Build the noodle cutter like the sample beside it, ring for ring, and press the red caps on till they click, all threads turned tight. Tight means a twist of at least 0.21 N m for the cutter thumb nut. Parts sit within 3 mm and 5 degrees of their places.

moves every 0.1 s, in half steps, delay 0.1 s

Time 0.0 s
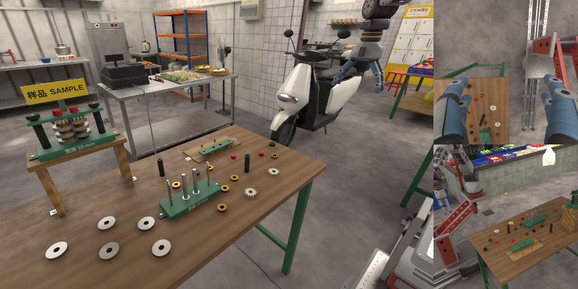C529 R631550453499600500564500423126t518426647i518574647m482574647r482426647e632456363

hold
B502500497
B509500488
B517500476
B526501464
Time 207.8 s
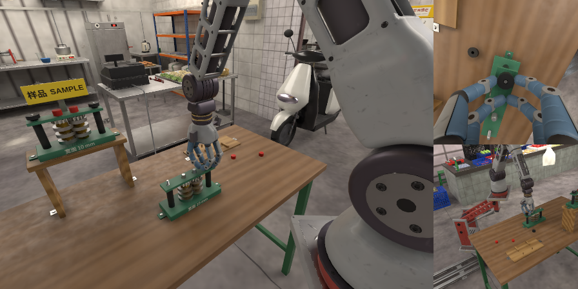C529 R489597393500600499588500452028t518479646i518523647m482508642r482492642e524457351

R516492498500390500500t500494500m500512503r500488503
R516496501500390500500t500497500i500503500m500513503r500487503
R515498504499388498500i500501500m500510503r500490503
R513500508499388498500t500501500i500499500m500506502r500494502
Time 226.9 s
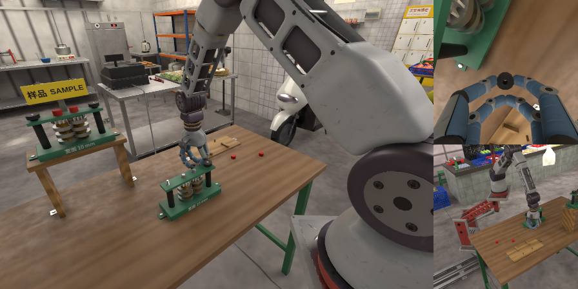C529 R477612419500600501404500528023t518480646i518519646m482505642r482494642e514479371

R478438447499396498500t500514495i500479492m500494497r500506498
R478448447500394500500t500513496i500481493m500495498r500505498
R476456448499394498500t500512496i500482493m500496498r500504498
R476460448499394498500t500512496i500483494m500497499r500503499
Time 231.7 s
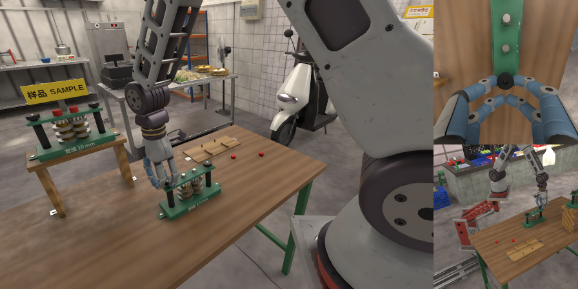C529 R459596370499600499566500425024t519480646i518520647m482506642r482492643e509460339

R496498515500608500500t500510497i498485495
R497500517500616500500i498485495
R502500516500618500500i497485495
R505500516500618500500i497485495m500499500r500501500
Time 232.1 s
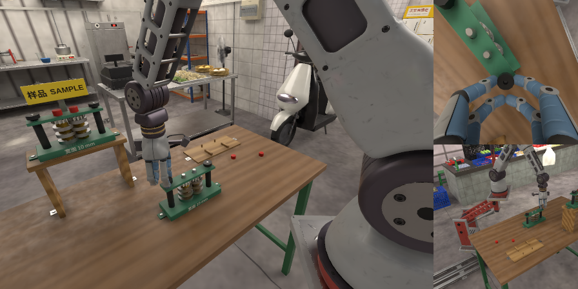C529 R458596373499600500501500400024t518480646i518520647m482506642r482492642e509460340

R509500516500618500500t500509497i497486495
R512500513500618500500i497486495m500500501r500500501
R514500509500618500500t500508497i497487495m500501500
R515500507500616500500t501507498i497487496m500501500r500499500
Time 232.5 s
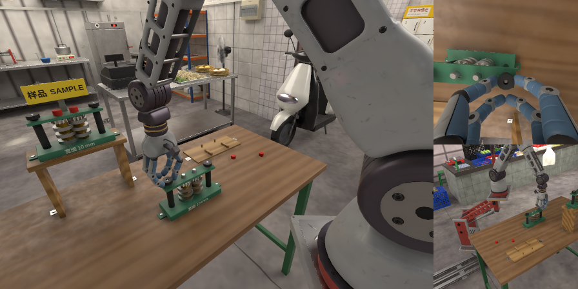C529 R460596376499600501423500436024t518480646i518521647m482507643r482492643e509461341

R517500503500616500500t501506498i497489496m500502500r500498500
R517500500500618500500i497489497m500502501
R518500497500618500500t500506498i497489497
R517500493500618500500t500507498i497486496m500499500r500501500
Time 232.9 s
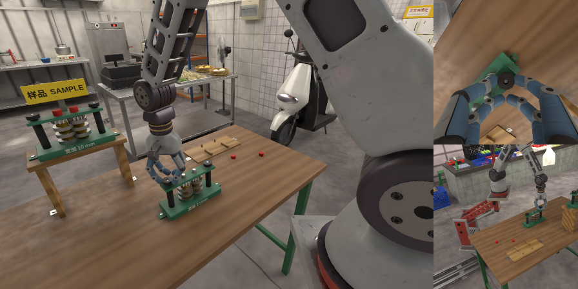C529 R463596377500600501402500519025t519480646i518521647m482508643r482490643e511460342

R513500488500618500500i497486495m500498499r500502499
R511500487500618500500i497486495
R507500485500618500500i497487496
R504500485500618500500i497488496m500501500r500499500
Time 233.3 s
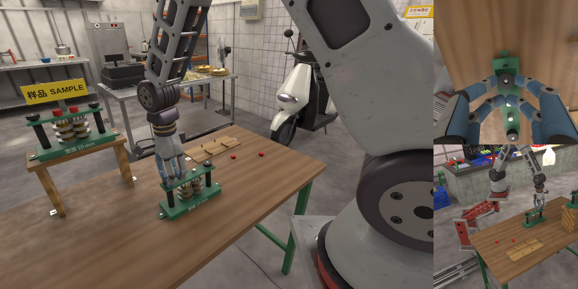C529 R466596375501600500452500588024t519480647i518521647m482507643r482491643e512459341

R501500484500616500500i497488497r500499501
R498500484500616500500i497489497
R494500485500618500500i497489496
R491500487500618500500i497489496
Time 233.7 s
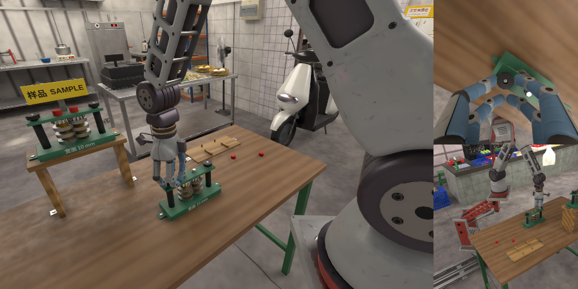C529 R466596372501600499526500597025t519480647i518520647m482508643r482491643e512458340

R487500489501618502500i497489497
R485500493501618502500i497490497
R485500496500618500500i497490497
R484500499500618500500i497490497r500499500
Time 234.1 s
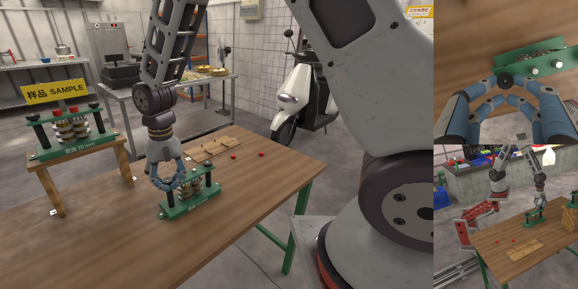C529 R464596369499600499595501531025t519479647i518520647m482508643r482490644e511458338

R488500501500592500500i497490497m500501501
R494500502500546500500t500507497i497490497
Ri497490497
Rt500508497i497490497
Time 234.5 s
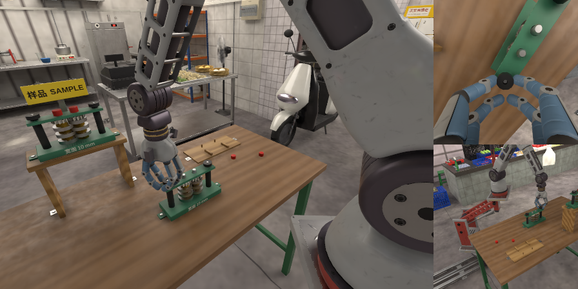C529 R461596369499600499595500468025t519479647i518520647m482509644r482490644e510459338

Rt500510497i497487496m500497499r500503499
R500498500500502500500t500505498i499493498m500498499r500502499
R498498501500508500500t500499500i500500501m500501500r500499500
R498498501500508500500i500501500
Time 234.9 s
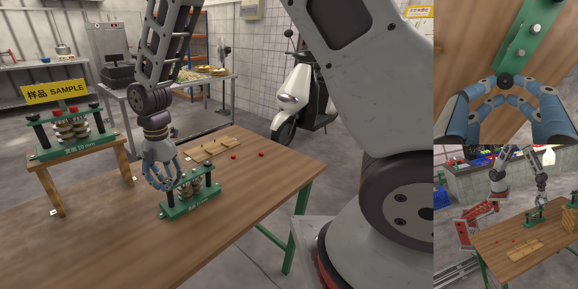C529 R461596369499600499594500467025t519479646i518520647m482508643r482491643e510459338

R500498500500500500500t500499500m500503501r500497501
R504494499500470500500i500501499
R512490499500428500500t500499500m500503501r500498501
R514490499500398500500t500496500i500505500m500506501r500494501
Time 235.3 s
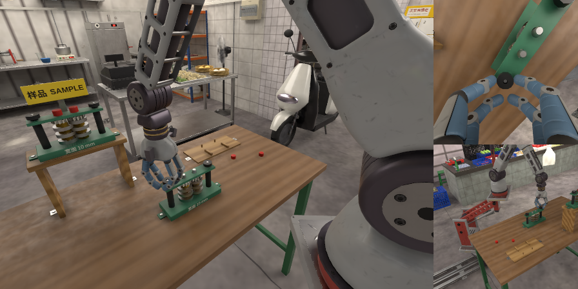C529 R462595369499600499598500480029t519477647i518522647m482510644r482488644e510459338

R516492501500390500500i500504500m500512502r500489502
R514494505500388500500t500498500m500512502r500489502
R514498509500388500500
R511500512500390500500t500501500r500496501
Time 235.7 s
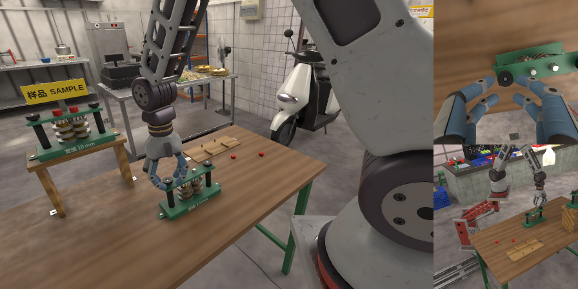C529 R464594369500600499587501549036t519474647i518525647m482520646r482479646e513457338

R509500513500390500500m500503500
R505500514502388499500r500498500
R503500515502388499500m500501500
R501500514499388498500
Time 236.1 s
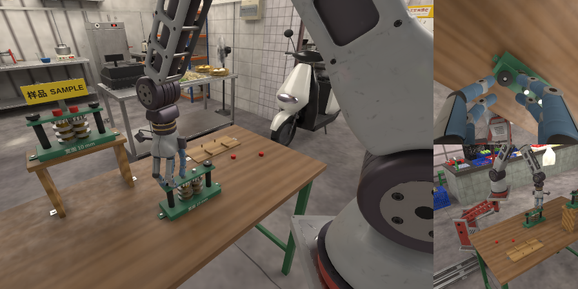C529 R466594373501600500512500599035t519475647i518526647m482525646r482475647e514457339

R496500515499388498500
R493500515500390500500
R491500514500390500500
R488500511500388500500
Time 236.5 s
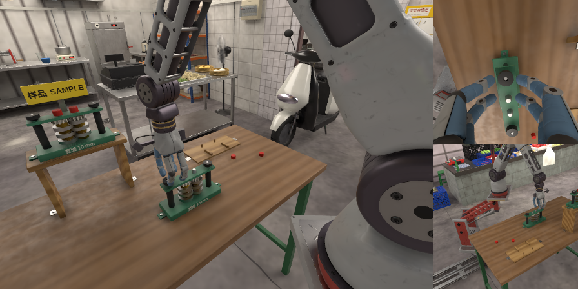C529 R466594375501600500443500582035t519475647i518526647m482525646r482475646e513458340

R488500507500388500500
R485500503500388500500
R483502500500388500500
R483500497500390500500
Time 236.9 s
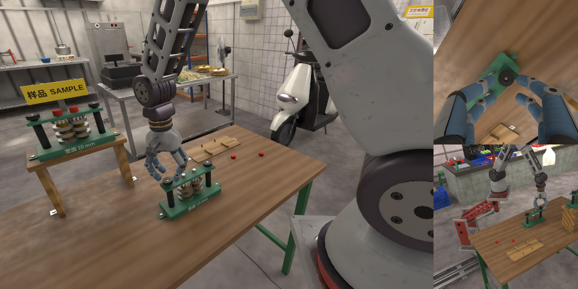C529 R463594377500600501400500502035t519475647i518526647m482525646r482474646e512459341

R486500495500390500500
R488500494500388500500
R488500491500388500500
R491500487500388500500
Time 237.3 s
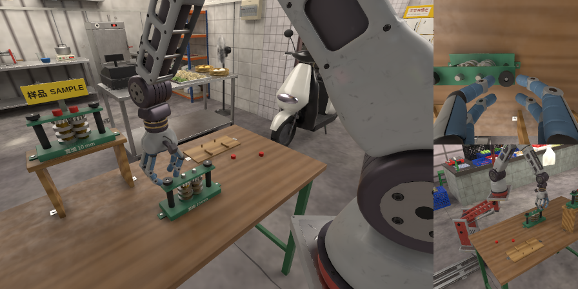C529 R460594376499600501432500427035t519475647i518526647m482525646r482474646e511460341

R494500485502388499500
R497500485502390499500
R501500484500390500500
R504500485499388498500
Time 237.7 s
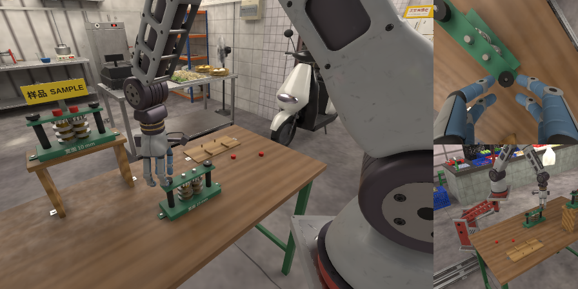C529 R458594373499600501508501400035t519475647i518526647m482525646r482474646e510459339

R507498485499388498500
R505500489500414500500
R504500495500458500500
hold
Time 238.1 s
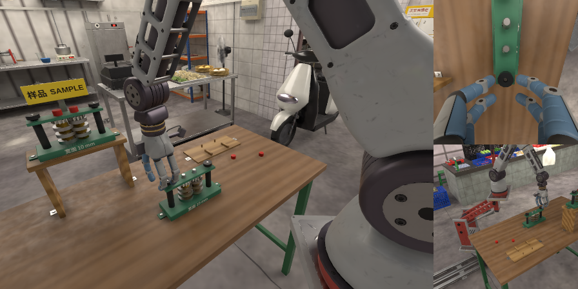C529 R459594370499600500570500429035t519475647i518526647m482525646r482474646e510458338

R500500500
hold
R500504500t500504500i500496500m500497500r500503500
R500510500t500505500i500494500m500495500r500505500
R500512500t500505500
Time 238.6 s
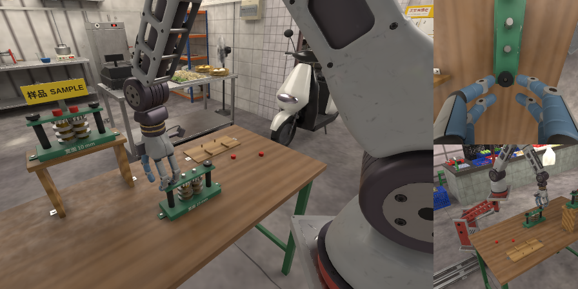C529 R460594370500600500571500430034t519476647i518525647m482525646r482475646e510459338

R500510500t500505500i500495500m500495500r500505500
R500506500500506500500t500505498i500492497m500493498r500507498
R498504501500514500500t500516493i500475489m500478491r500522491
R496502505500542500500t500525488i500464481m500468483r500532483
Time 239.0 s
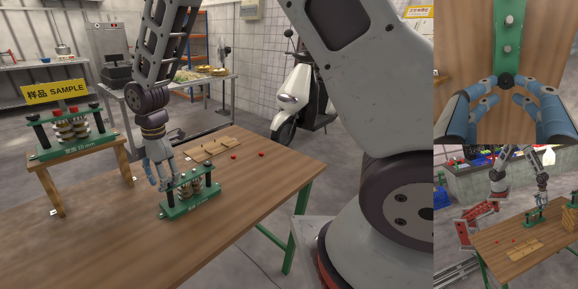C529 R459596370500600500570500428025t519480647i518521647m482518646r482482646e509460339

R495502511500582500500t500523490i500468484m500478488r500522488
R495502514501608502500t500520491i500471486m500488494r500512494
R497502517501616502500t500517493i500474489m500492496r500508496
R500502517498618501500t500516494i500476490m500494497r500506497
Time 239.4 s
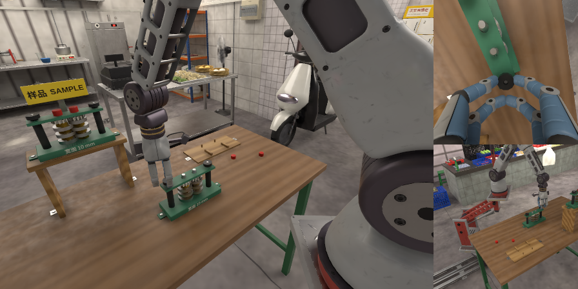C529 R458596372499600500524501403023t518481646i518520646m482505641r482495641e509460339

R505502516498618501500t500514495i500477491m500495498r500505498
R508502514500618500500i500479492r500504499
R511502515502618499500t500513495m500496498
R514502512501618502500i500480492m500496498r500504498
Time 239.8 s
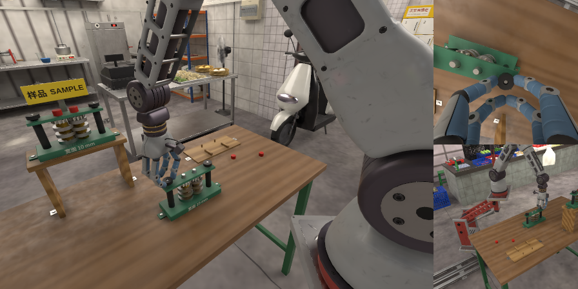C529 R459596375500600500440500420023t518481646i518520646m482506641r482494641e509461341

R516500508501618502500t500512496i500480493m500497499r500503499
R516500505500618500500i500481493m500498499
R517502503500618500500r500502499
R518502497500618500500t500512496i500482494m500498499
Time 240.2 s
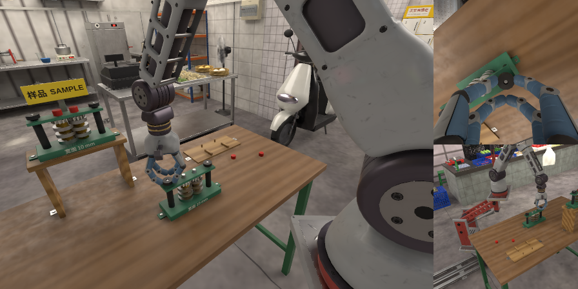C529 R462596377500600500400500496024t518481646i518520646m482506642r482493642e510460342

R515502494500618500500t500511496
R514502492502618499500m500498499r500501499
R512502489502618499500i500483494
R509502486500618500500
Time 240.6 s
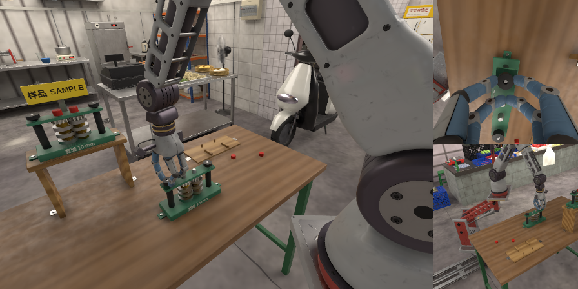C529 R465596376501600500433501575024t518480646i518520646m482507642r482493642e512459341

R507502485500618500500t500512495i500482493m500497499r500503499
R503502483500618500500
R498502484500618500500t500514495i500481493m500496498r500504498
R497502485500618500500t500515494i500479492m500495497r500506497
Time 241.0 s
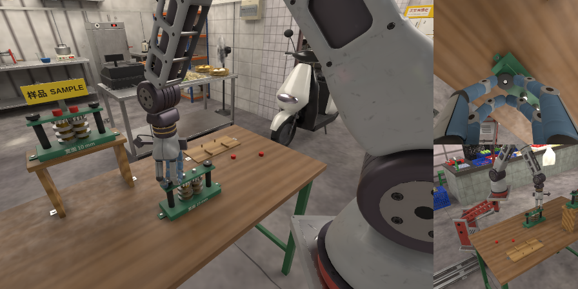C529 R466596372501600499515501599024t518480646i518520646m482506642r482493642e512458340

R492502486500618500500t500516494m500494497
R489500488500618500500
R487502492500618500500i499478492r500506498
R485502496500618500500
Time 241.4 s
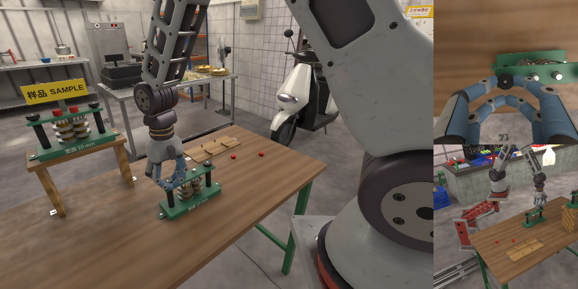C529 R464596370500600499586501551023t518480646i518519646m482506641r482493641e512458339

R484500499500618500500
R487502499500592500500
R493502500500546500500t500515495i499479492m500495498r500505498
hold
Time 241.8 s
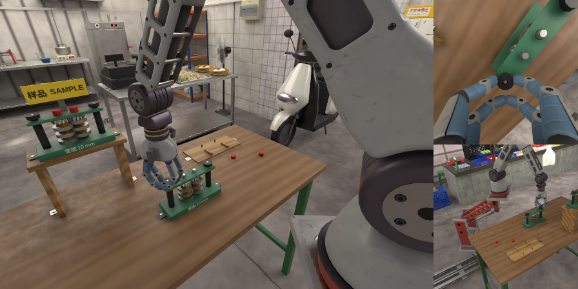C529 R462596369499600499598501479023t518480646i518519646m482506641r482494641e510459338

Rt500514495i499480492m500496498r500504498
Ri499481493m500497499
R500500500500502500500t500507498i500490497m500498499r500502499
R500500500500508500500t500501500i500499500m500499500r500501500
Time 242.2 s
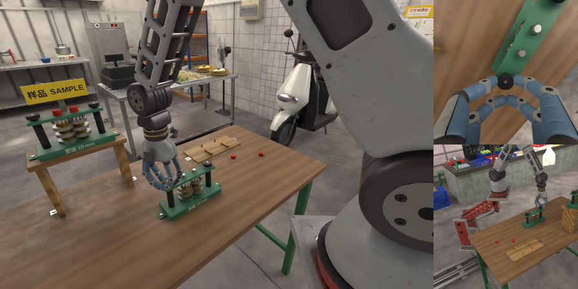C529 R461596369499600500594501467024t518480646i518519646m482506642r482494641e510459338

Rt500499500i500501500m500501500r500499500
R500498500500498500500
R504496499499470498500i500501500m500501500r500499500
R509492498499428498500t500499500m500501500r500499500
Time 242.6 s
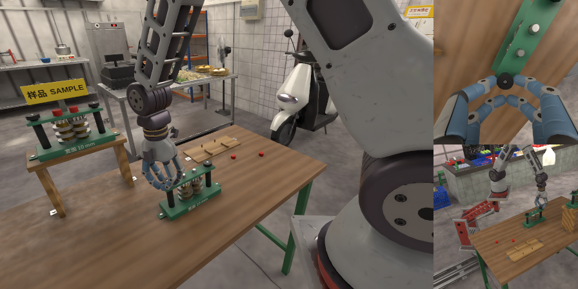C529 R461596369500600500595500468028t518478647i518521647m482508642r482492642e510459338

R514490499500400500500t500496500i500504500m500505501r500494501
R516490501500390500500t500495500i500504500m500512503r500488503
R514494505500388500500t500497500m500513504r500487504
R513498508500388500500t500500499m500511503r500489503
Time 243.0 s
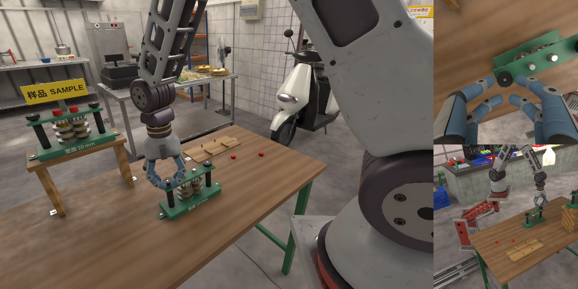C529 R464594369500600499595500530034t518474647i518524647m482513643r482487643e512457338

R513500511499388498500t500501500m500507502r500493502
R509500513499388498500m500504501
R506500515500390500500
R502500516500390500500r500499500
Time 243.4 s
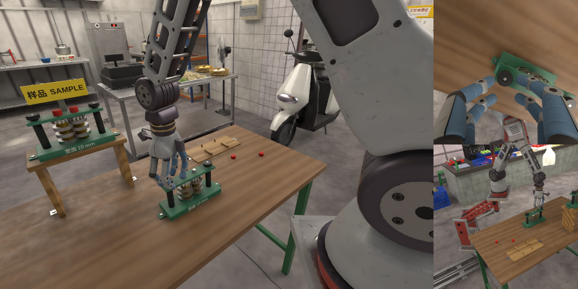C529 R466594372501600499532500595036t518474647i518526647m482524646r482476646e513457339

R499500516500388500500m500501500r500499500
R496500515500388500500
R495500514500388500500
R491500512499388498500
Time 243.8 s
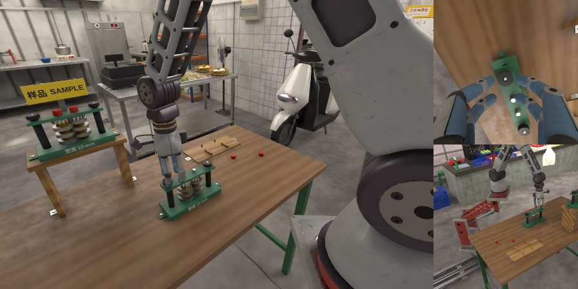C529 R466594375500600500451500587036t518474647i518526647m482525647r482475647e513458340

R488500511499388498500
R486500508500390500500
R485500503500390500500
R484500502500388500500
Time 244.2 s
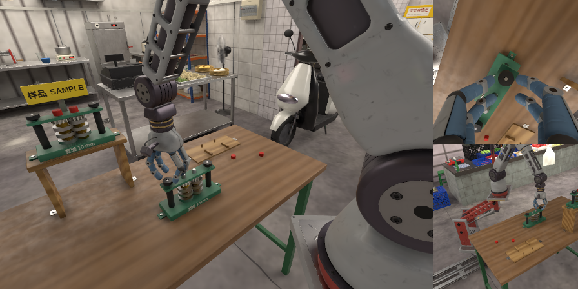C529 R464594377500600500403500523036t518474647i518526647m482525647r482475647e512459341

R484500499500388500500
R486500495500388500500
R487500492500388500500
R487500489500390500500
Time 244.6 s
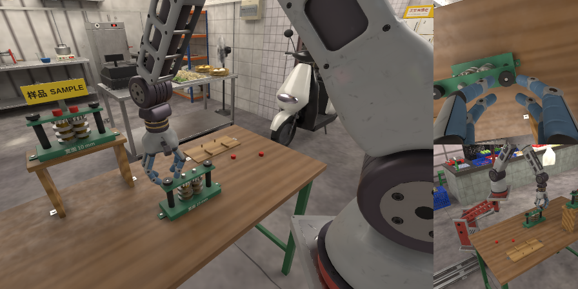C529 R460594377500600501418500443036t518474647i518526647m482525647r482475647e511460341

R491500487500390500500
R494500485500388500500
R497500485500388500500
R499500486500390500500
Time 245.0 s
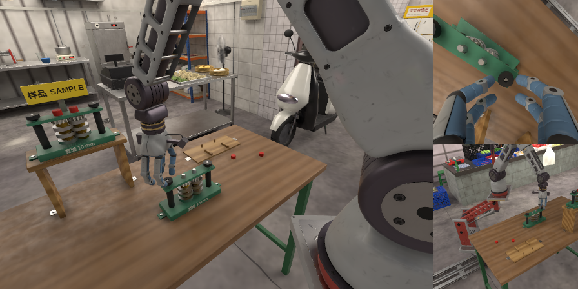C529 R458594374499600500488500401036t518474647i518526647m482525647r482475647e510460340

R504500485500390500500
R507500485500388500500
R506500488500412500500
R504500495500458500500
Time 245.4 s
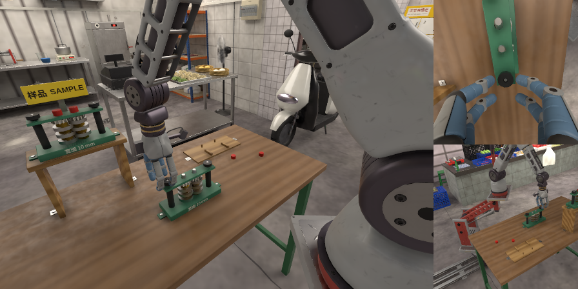C529 R459594371499600500563500423036t518474647i518526647m482525647r482475647e510459338

hold
hold
hold
R500506500t500504500i500496500m500497500r500503500
R500512500t500505500i500495500m500495500r500505500
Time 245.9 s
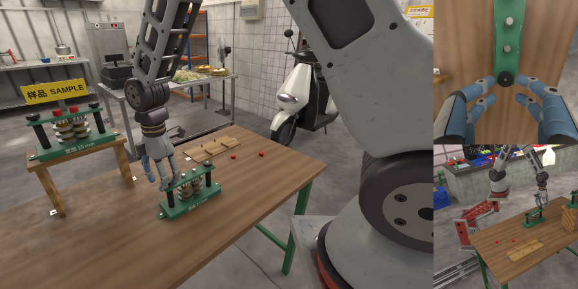C529 R460594370499600500571500429035t518474647i518526647m482525647r482475647e510459338

R500512500t500505500i500495500m500495500
R500508500t500505500i500495500m500495500r500505500
R498504501500510500500t500506498i500492497m500492497r500508497
R497504502500526500500t500517493i500475489m500477490r500523490
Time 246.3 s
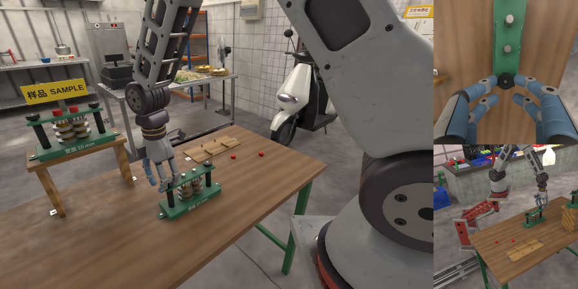C529 R459596370499600500570500429026t518480647i518521647m482519646r482481646e509460339

R496502508500562500500t500525487i500464480m500468482r500532482
R494502512500598500500t500522490i500468485m500479489r500521489
R496502515500614500500t500519492i500472488m500488495r500512495
R499500516500616500500t501517493i500474489m500491496r500509496
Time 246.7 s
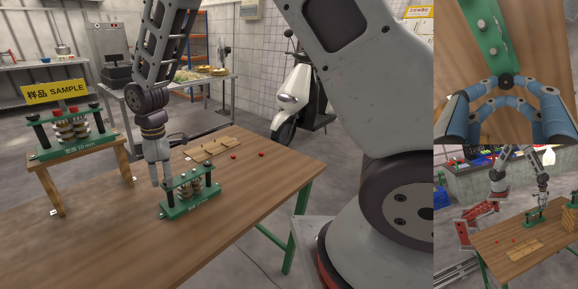C529 R458597372499600500523500403023t518481646i518520646m482505640r482495640e509460339

R502500516500618500500t501516494i500476490m500492497r500508497
R506500515500618500500t500514494i500477491m500494497r500506497
R511500515501618502500t500513495i500479492m500495498r500505498
R512500513501618502500i500480492m500496498r500504498
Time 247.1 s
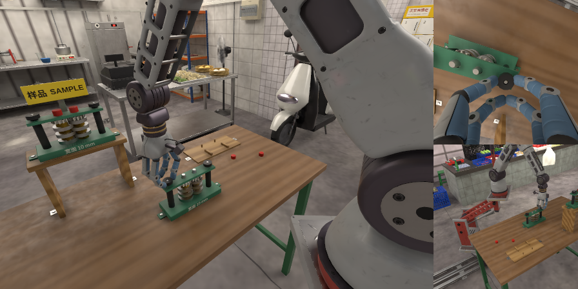C529 R459596375500600501440500420023t518481646i518520646m482506641r482494641e509461341

R514500509500618500500t500512496i500481493m500497499r500503499
R516502505500618500500t500511496
R517502503500618500500i500482494m500497499r500503499
R517500500500618500500m500498499r500502499
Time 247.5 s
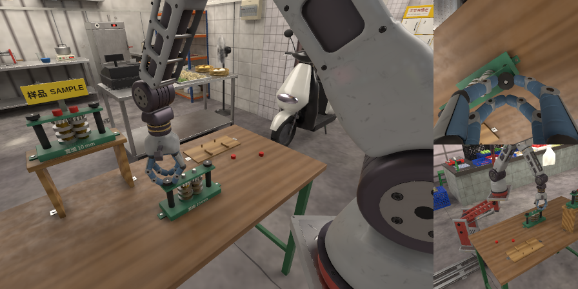C529 R462597377500600501400500496024t518481646i518520646m482506642r482493642e510461342

R516500495500618500500t500511496i500483494
R514502492500618500500t500510496
R512502489500618500500m500498499r500502499
R511500487500618500500
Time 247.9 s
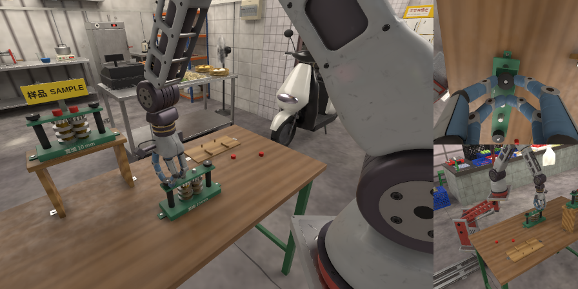C529 R465597376501600500433501575024t518480646i518520646m482507642r482493642e511460342

R507500485500618500500t500512496i500482494m500497499r500503499
R503502483500618500500t500513495i500481493m500496498r500504498
R500502483500618500500
R497500485500618500500i500482493
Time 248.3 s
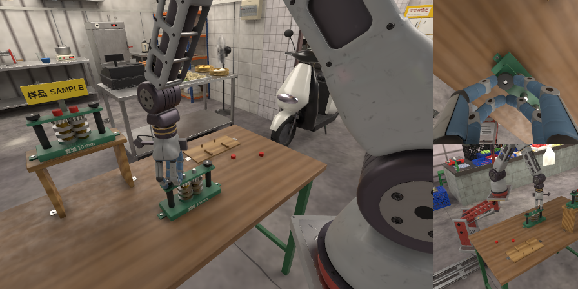C529 R466597372500600499515501599024t518480646i518520646m482506642r482493642e512459340

R492500486500618500500
R491502487500618500500
R487502489500618500500
R485500493500618500500
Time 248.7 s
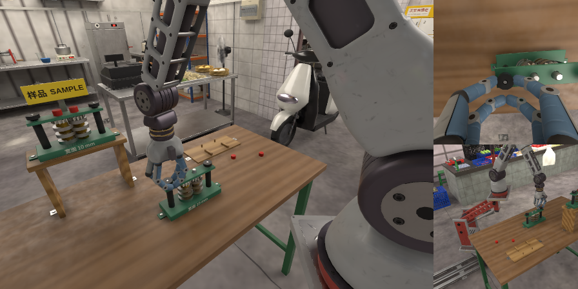C529 R464597370500600499586501551024t518480646i518519646m482506642r482493642e511458339

R483500497500618500500
R486502501500610500500
R491500502500570500500
R496500501500526500500
